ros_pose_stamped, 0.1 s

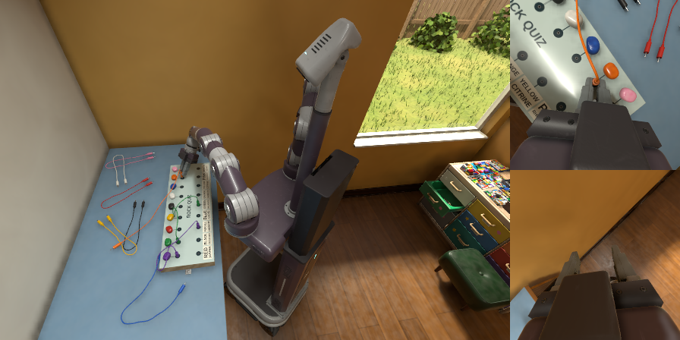R 235 -517 259, 26 -48 -84, -95 -28 -13, 60. L 569 95 75, -5 57 -82, 100 8 0, 11. Base. Camera -296 585 1043, 44 -56 -70, -76 -65 5
right_pose: {position: {x: 0.2350, y: -0.5174, z: 0.2589}, orientation: {x: 0.755, y: -0.590, z: 0.261, w: 0.116}}
right_gripper: {position: 0.0603}
left_pose: {position: {x: 0.5688, y: 0.0952, z: 0.0753}, orientation: {x: -0.646, y: -0.702, z: -0.203, w: 0.219}}
left_gripper: {position: 0.0114}
base: {forward: 0.0000, left: 0.0000, turn_left: 0.000}

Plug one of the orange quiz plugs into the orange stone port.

right_pose: {position: {x: 0.2349, y: -0.5173, z: 0.2590}, orientation: {x: 0.755, y: -0.590, z: 0.261, w: 0.116}}
left_pose: {position: {x: 0.5688, y: 0.0951, z: 0.0713}, orientation: {x: -0.646, y: -0.702, z: -0.203, w: 0.219}}
left_gripper: {position: 0.0000}
